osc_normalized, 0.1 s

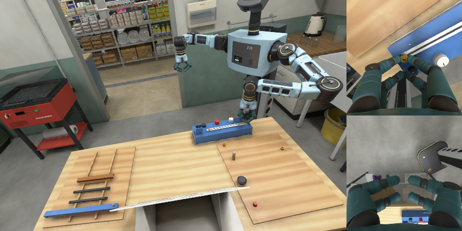R 362 -340 235, 0 0 -100, -87 50 0, 13, tips 19 -15 109, 19 14 109, -19 15 109, -19 -15 109. L 352 219 94, 0 0 -100, 51 -86 0, 10, tips 19 13 131, 19 -13 131, -19 -6 128, -19 7 128. Base. Camera 1083 678 770, -39 -70 -60, -81 57 -14

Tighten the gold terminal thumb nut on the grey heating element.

[0.000, 0.000, 0.000, 0.000, 0.000, 0.000, 0.78, 0.000, 0.000, 0.000, 0.000, 0.000, 0.000, 0.000, 0.000, 0.000, 0.000, 0.000, 0.000, 0.000, 0.025, 0.000, 0.002, -0.002, -0.327, 1.00, 0.000, 0.000, 0.000, 0.000, -0.007, 0.000, 0.000, -0.007, 0.000, 0.000, 0.007, 0.002, 0.000, 0.000, 0.000]
